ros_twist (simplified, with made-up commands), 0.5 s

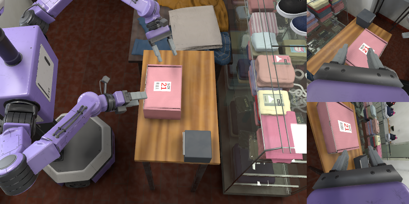R 506 -147 211, 82 29 -49, 54 -9 84, 60. L 639 46 216, 29 -72 -63, -94 -35 -4, 60. Camera 559 -689 1196, 0 47 -88, 100 -9 -5

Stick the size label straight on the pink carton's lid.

finished: true
